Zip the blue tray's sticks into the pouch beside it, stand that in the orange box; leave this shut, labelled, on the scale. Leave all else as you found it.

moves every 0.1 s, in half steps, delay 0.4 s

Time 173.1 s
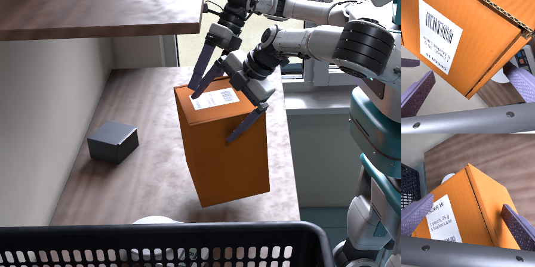C533 R487686589455579459529557577127e548664679 L495687556443580519558556442127e562609478

R495498484 L488496496
R484498471496502499500 L476496485504502501500
R465498453496506499500 L455496467504506501500
R447498437496510499500e445498440 L435496450504510501500
R440498426496512499500 L423496439506512502500e499538454
R436496424496512499500 L421496435506512502500
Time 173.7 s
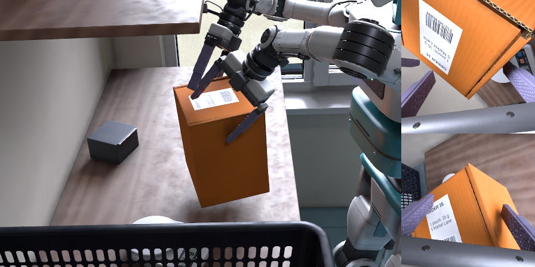C533 R487686589455579458529557577127e547664678 L494687556442579519558556442127e562609477

R435496423494512501500 L420496437504510501500
R433496422494512501500 L420496437504510501500
R433496422494512501500 L420496437503512502500
R436496421496510502500 L421496435505512504500
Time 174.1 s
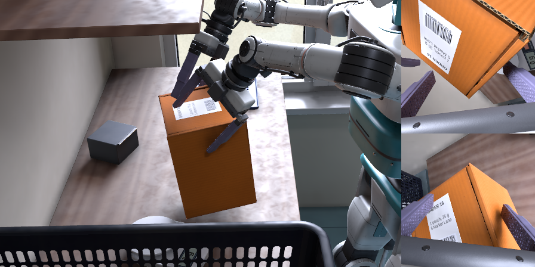C533 R476687578453580462534556575127e536664666 L481687544444580523555556438127e561616469

R436494421496510502500 L421498435506510502500
R438498425494512501500 L423498439503510502500
R448502435494510501500 L435502450503508502500
R460506449496508502500 L450506464503506502500
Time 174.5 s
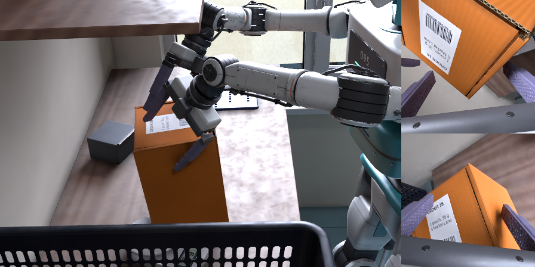C533 R461687563450580466541556572127e526662648 L463687529447580528549556433127e558627463

R474508464 L469512482503504502500
R486514478 L485516494
R495518486 L493520503
R499518492 L497518508
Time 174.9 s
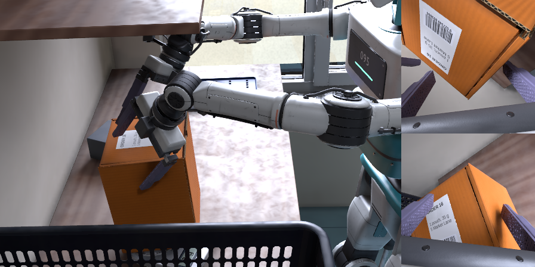C533 R447688547448580470547556568127e521659625 L446687513449579533543557430127e551639468

R500512493 L499512509503500500500
R502508494 L501508508
R501504498 L500504503
R501502506 L501502496
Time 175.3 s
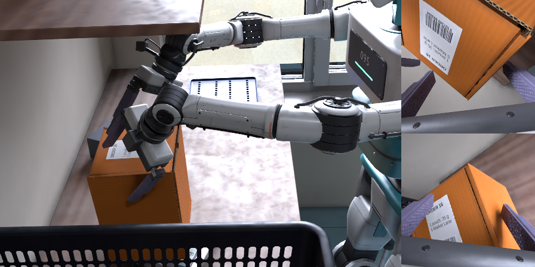C533 R444691544447580471547556568127e521660623 L443691511449579534542557429127e550642469

R501502518496502499500 L499502484
R503500527 L500500473
R509498529 L510496473
R521494525 L523492475
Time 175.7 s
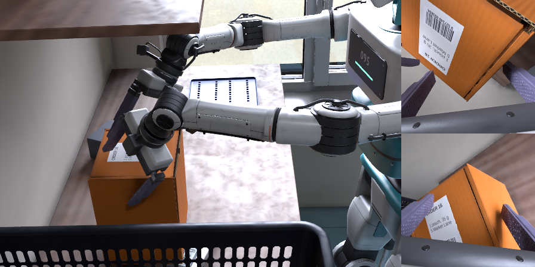C533 R444693544447579470547557567126e521661624 L442693511449579534542557429127e549643469

R542490523 L544488477e537478445
R564488524 L566486481e553474430
R582484523 L585484485e564472425
R594482521 L594482489e571474430
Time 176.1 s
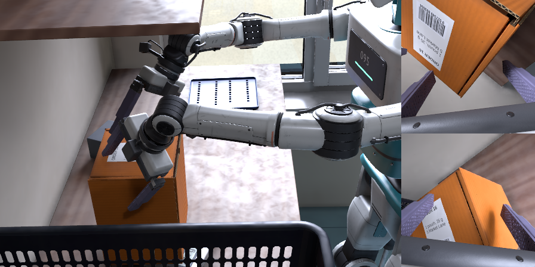C533 R445693549446579469548558566126e521662629 L443693506449579535542558430126e551644467

R593484518 L594484494e569480439
R585486515 L586486494e564486450
R563490511 L562490496e545490469
R540494507 L537494497
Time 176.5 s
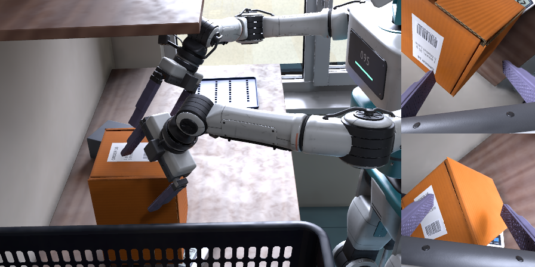C533 R461689555446578469547559566126e524663642 L459689501449579534542558430126e566637448

R518496503 L516498499
hold
hold
hold
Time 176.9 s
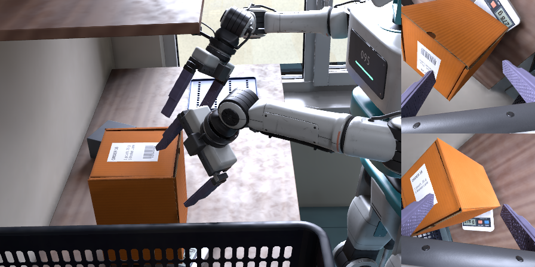C533 R477687558446578469547559566126e526663647 L475687500448578535542558430126e576635441

R505494506 L510494500
R512486514 L523486499
R526470526 L540472499
R536458536 L556462498
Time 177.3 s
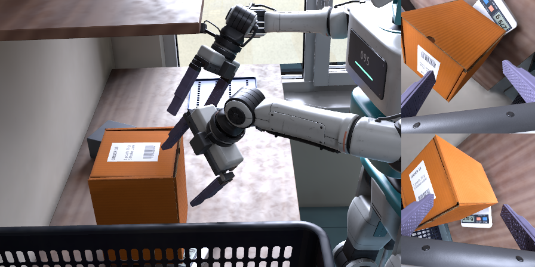C533 R479686558446579469548558566126e526663647 L477687500449579535542558430126e577635440

R541454539 L561458497
R537456537 L558460498
R526470529 L546470499
R516482519 L528482498
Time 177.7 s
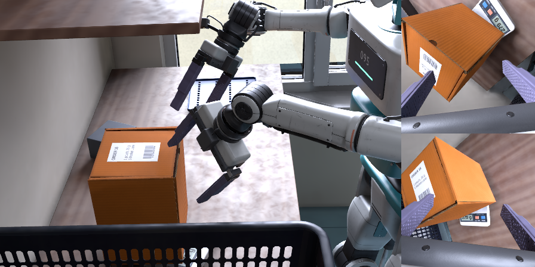C533 R482683561446579469548558566126e526661650 L482683500449579535542558430126e581634438

R507492507
L503500500
hold
hold
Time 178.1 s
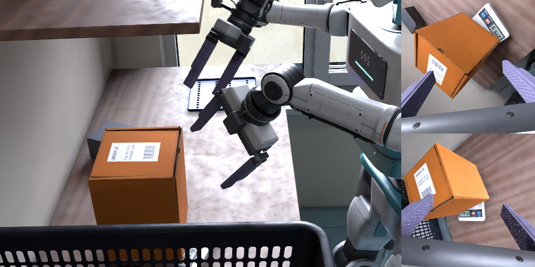C533 R490674569446578469548558566126e529657656 L494675499449579535542558430126e590632433

hold
hold
hold
hold
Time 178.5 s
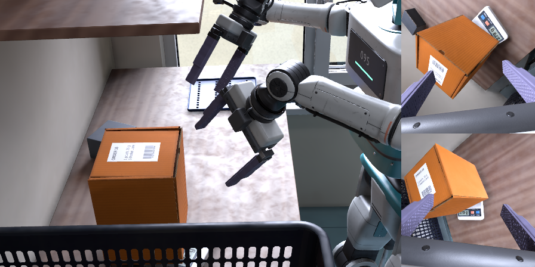C533 R490673570446579469548558566126e529657656 L496674499449579535542558430126e591632433

hold
hold
hold
hold
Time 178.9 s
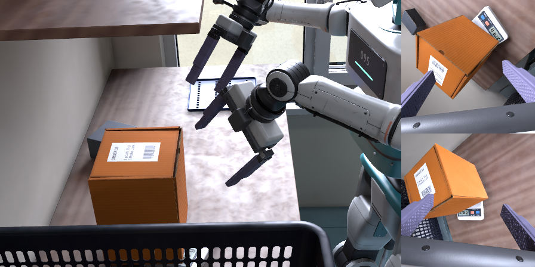C533 R490673570446579469548558566126e529657656 L496674499449579535542558430126e591632433

hold
hold
hold
hold
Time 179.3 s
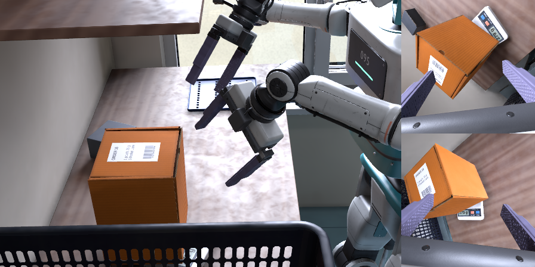C533 R490673570446579469548558566126e529657656 L496674499449579535542558430126e591632433

done
